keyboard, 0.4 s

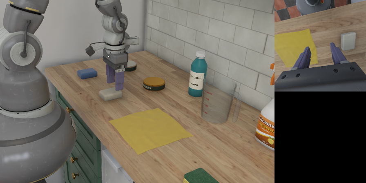R -69 465 1007, 0 100 1, -51 -1 86, 59. Camera 593, 1 44 90, 100 -3 0

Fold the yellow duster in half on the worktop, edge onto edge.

> d39 f23 s101 x26
